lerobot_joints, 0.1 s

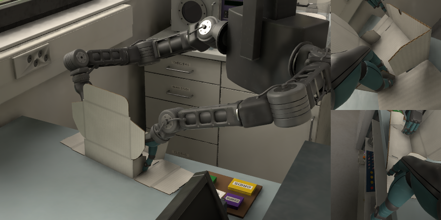R joints 33 60 -22 87 92 -93 -71, 502 -420 43, -2 -13 -99, 12 98 -14, 70, tips 16 -12 123, 15 102 125, 6 44 74, -10 40 66. L joints 93 25 -111 97 76 -31 2, 541 -42 18, 21 3 -98, -27 96 -3, 0, tips 18 -38 124, 20 -51 124, 4 -51 124, -12 -51 121. Torso joints 270. Base. Camera 1294 1048 859, -55 -71 -43, -79 62 -1
{"right_j1.pos": 32.7, "right_j2.pos": 59.7, "right_j3.pos": -22.4, "right_j4.pos": 87.0, "right_j5.pos": 91.7, "right_j6.pos": -92.8, "right_j7.pos": -71.0, "right_grip.pos": 73, "right_thumb_x.pos": 15.6, "right_thumb_y.pos": -12.4, "right_thumb_z.pos": 122.7, "right_index_x.pos": 15.4, "right_index_y.pos": 101.5, "right_index_z.pos": 125.1, "right_middle_x.pos": 6.0, "right_middle_y.pos": 43.6, "right_middle_z.pos": 74.2, "right_ring_x.pos": -10.0, "right_ring_y.pos": 40.2, "right_ring_z.pos": 66.1, "left_j1.pos": 92.8, "left_j2.pos": 25.0, "left_j3.pos": -110.9, "left_j4.pos": 96.5, "left_j5.pos": 75.7, "left_j6.pos": -31.5, "left_j7.pos": 2.4, "left_grip.pos": 0, "left_thumb_x.pos": 17.6, "left_thumb_y.pos": -37.6, "left_thumb_z.pos": 124.3, "left_index_x.pos": 20.2, "left_index_y.pos": -50.6, "left_index_z.pos": 124.3, "left_middle_x.pos": 4.1, "left_middle_y.pos": -51.2, "left_middle_z.pos": 123.8, "left_ring_x.pos": -12.4, "left_ring_y.pos": -50.5, "left_ring_z.pos": 121.4, "t1.pos": 269.8, "forward.pos": 0.0, "left.pos": 0.0, "turn_left.pos": 0.0}

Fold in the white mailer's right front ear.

{"right_j1.pos": 26.8, "right_j2.pos": 64.1, "right_j3.pos": -19.7, "right_j4.pos": 91.6, "right_j5.pos": 95.5, "right_j6.pos": -92.7, "right_j7.pos": -73.4, "right_grip.pos": 73, "right_thumb_x.pos": 16.0, "right_thumb_y.pos": -11.5, "right_thumb_z.pos": 122.8, "right_index_x.pos": 15.4, "right_index_y.pos": 105.7, "right_index_z.pos": 123.3, "right_middle_x.pos": 6.1, "right_middle_y.pos": 43.6, "right_middle_z.pos": 74.1, "right_ring_x.pos": -10.1, "right_ring_y.pos": 40.0, "right_ring_z.pos": 66.5, "left_j1.pos": 91.6, "left_j2.pos": 24.8, "left_j3.pos": -112.3, "left_j4.pos": 96.3, "left_j5.pos": 74.0, "left_j6.pos": -31.3, "left_j7.pos": 3.1, "left_grip.pos": 0, "left_thumb_x.pos": 16.2, "left_thumb_y.pos": -52.0, "left_thumb_z.pos": 119.1, "left_index_x.pos": 20.1, "left_index_y.pos": -44.8, "left_index_z.pos": 122.2, "left_middle_x.pos": 4.2, "left_middle_y.pos": -49.8, "left_middle_z.pos": 123.1, "left_ring_x.pos": -12.5, "left_ring_y.pos": -50.5, "left_ring_z.pos": 121.5, "t1.pos": 268.6, "forward.pos": 0.0, "left.pos": 0.0, "turn_left.pos": 0.0}
